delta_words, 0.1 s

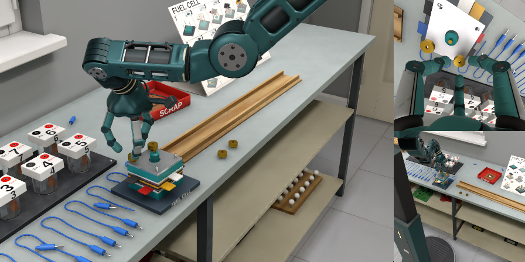R -147 625 1080, -2 100 -1, -62 -2 -78, 40, tips 0 -28 152, 24 14 152, -25 14 153. Base. Camera 744, 0 48 88, 100 0 0

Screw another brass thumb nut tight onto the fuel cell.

R right 2 down 1 near 1 ccw 28t500500500i500500500m500500500 B500500500
